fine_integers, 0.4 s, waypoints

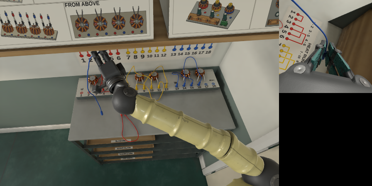R 723 18 520, 77 64 -1, -7 10 99, 11. Base. Camera 302 -233 965, 53 13 -84, 20 -98 -3
72314,1759,51992,6870,17232,16093,1055,0,0,0

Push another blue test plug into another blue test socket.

72268,1718,51990,6869,17227,16086,707,14,-1,10
